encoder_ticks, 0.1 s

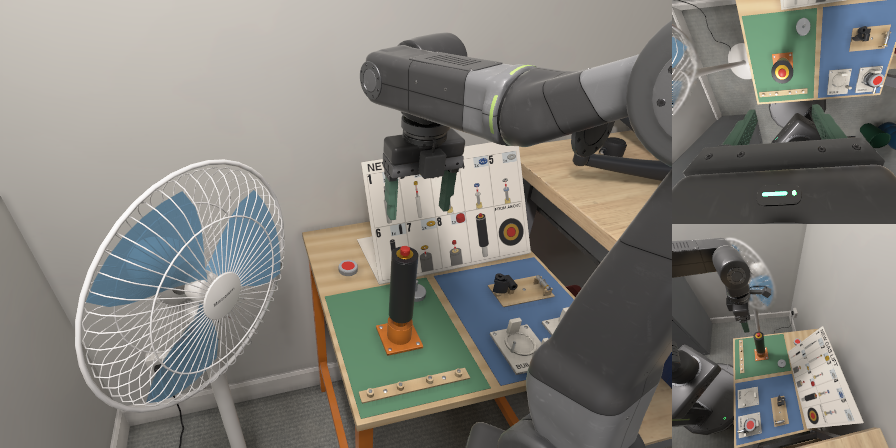R joints 32 7 88 0 84 18, 330 -249 364, 0 0 -100, -77 -64 0, 79. Torso joints 381. Base. Camera 167 347 765, 38 -72 -58, -89 -45 -3
2415,2133,3050,2047,3007,2254,79,381,0,0,2048

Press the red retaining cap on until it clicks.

done
